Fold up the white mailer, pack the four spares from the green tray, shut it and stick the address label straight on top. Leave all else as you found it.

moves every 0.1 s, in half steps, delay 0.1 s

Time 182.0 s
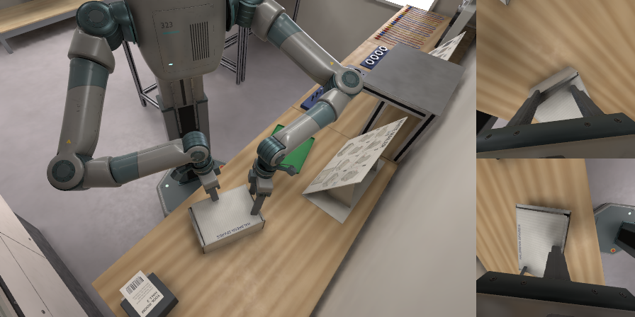C552 R493710364518598494460513590000e398653352 L527716365487598487506488401080e596631432

R499550501 L537414522
R499540501 L556414529
R499526501 L547436523
R499510501 L530464515
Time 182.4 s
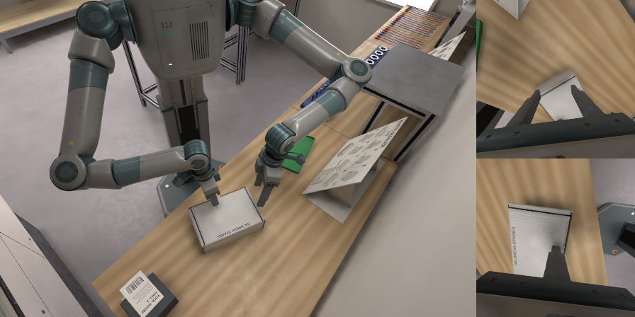C552 R493718364519598494460514590000e397656355 L533704368487598487507487401080e601625435

R499482501
R496458499
R479444490
R457446481501500499500
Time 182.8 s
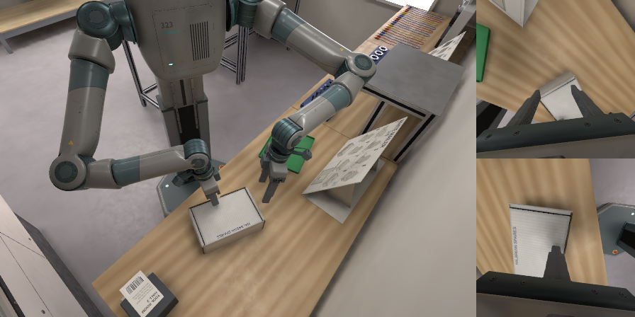C552 R493715364519598493459514590000e397656354 L536701369486598487507488401080e603622438

R442452474
R434454470
R433456469500500497500e426456490
R432456467500500497500
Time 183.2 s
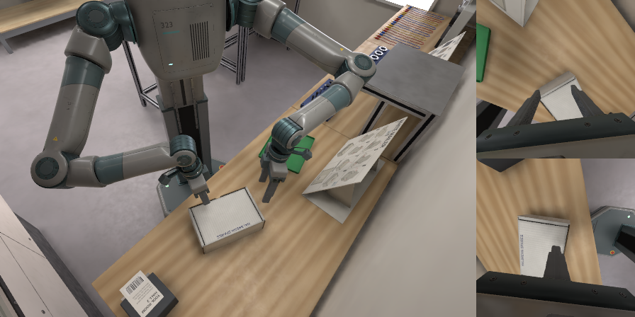C552 R484707360519598494460514590000e389651352 L536701369486598487507488401080e603622438

R432456470
R430456469501500499500
R432456470
R433458469503504497500
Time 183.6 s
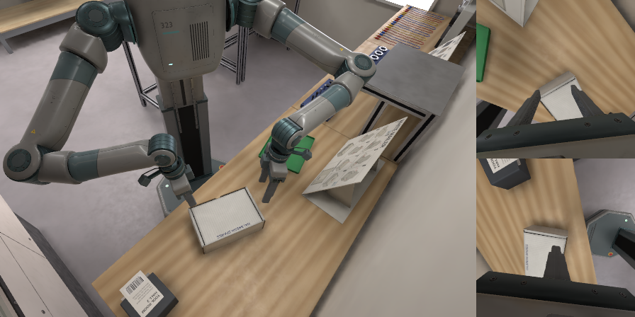C552 R474700354521598494460514591000e377643351 L536701369486598487507488401080e603622438

R436472463507528487500
R438488454511554480510
R440502450515574473507
R441506446516584469510
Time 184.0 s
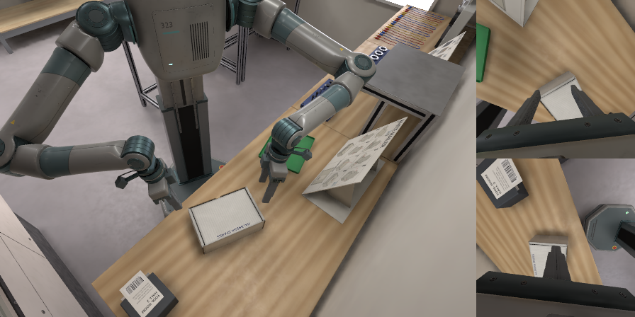C552 R464697348527596494477512597010e363639355 L536701369486598487507488401080e603622438

R440506444518586467500
R441506443519586466505
R441506443522586466500 L500498503
R441506443523586464505
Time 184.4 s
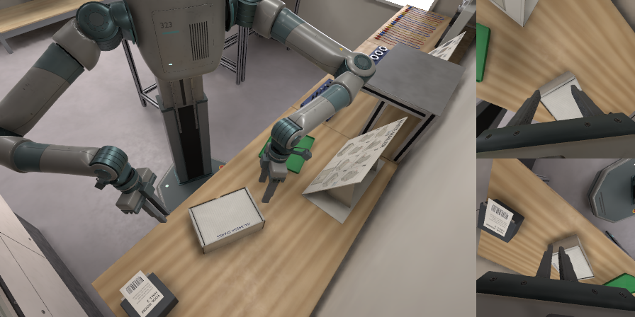C552 R454698339539591488525502597015e346638364 L535701369486598487507488401080e603622438

R441506443526584461500
R440506442530582460505e429472553
R438504443532580458500 Le497496494
R438504443533578457505
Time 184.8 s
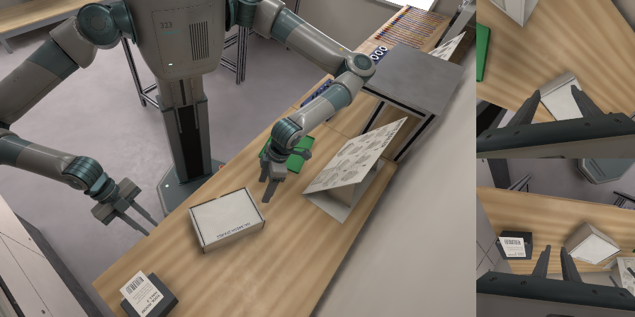C552 R445699329551584481564478574025e334635374 L535701369486598487507488401080e603622438

R440504444537576456500
R440504444539574454505
R441504443543572453500
R441504443544570451505
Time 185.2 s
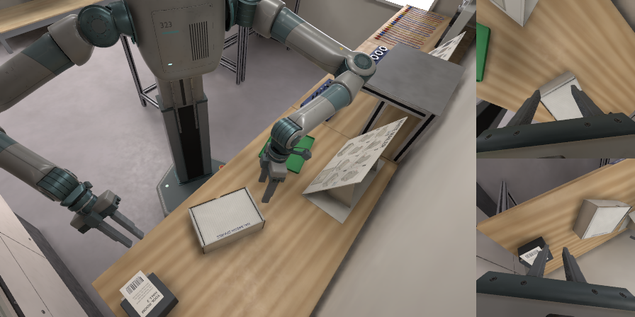C552 R435700320561575474578449535035e325630381 L535701369486598487507488401080e603621438

R440504444546568450500
R440502444546566450510
R438502443547564448500
R440502444544562451500
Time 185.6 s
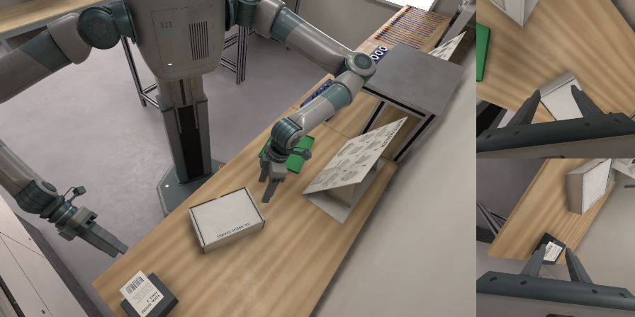C552 R426701311570564468565425490050e320627386 L535701369487598487507488401080e603621438

R456502460532546464500
R474500478
hold
hold
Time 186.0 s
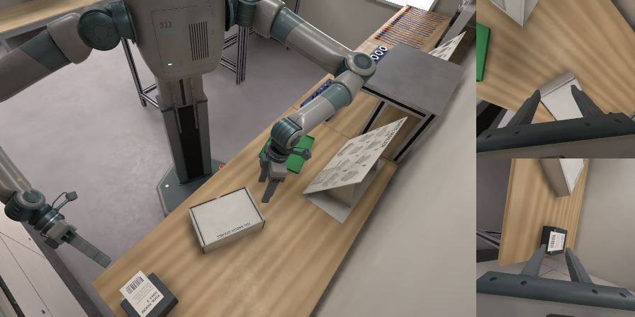C552 R419702305573557462545418464050e319628389 L535701369487598487507488401080e603621438

hold
R500498503500500500500
hold
hold
R514520497491498489500
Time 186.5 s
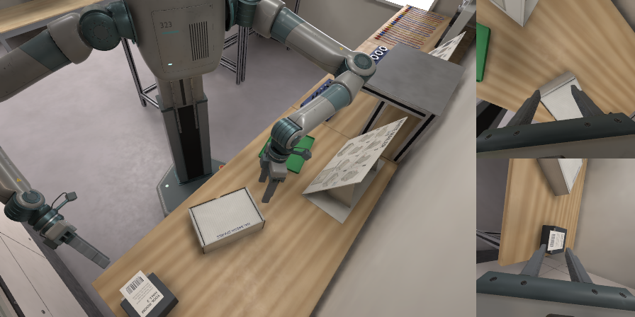C552 R419702304573556461544418463050e319628390 L535701369487598487507488401080e603621438

R522544491481498476490
R534570482474498466500e560694567
R538580475468500461482e592714575
R546568470473502468500e600676549
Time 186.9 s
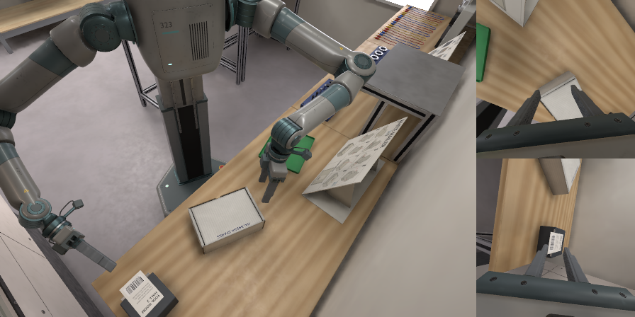C552 R423709302580544459534410472031e323644394 L535701369487598487507488401080e604621438

R555546469480502478500e591620516
R556524471e569568489
R552512475494502497469
R538504484
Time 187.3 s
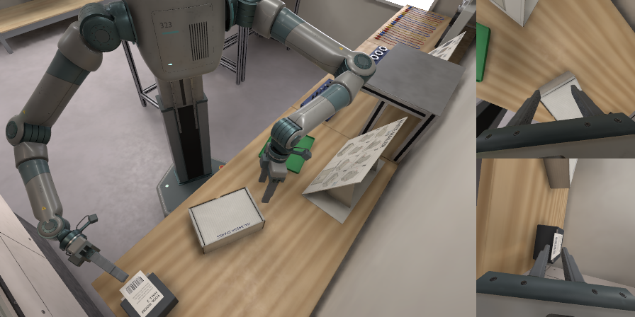C552 R431717297584529455522404481017e336667400 L535701369487598487507488401080e603621438

hold
hold
R507498498500500500500
hold
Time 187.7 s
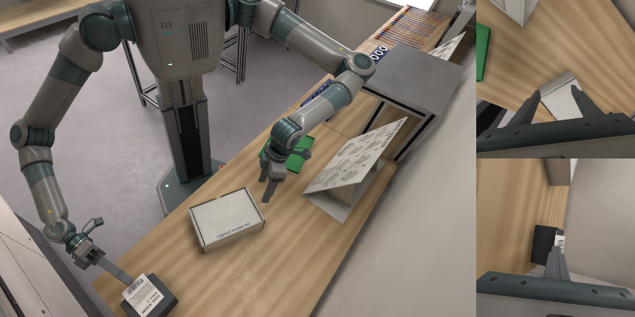C552 R434718295584529454523404481000e340668397 L535701369487598487507488401080e603621438

hold
hold
hold
R500498503
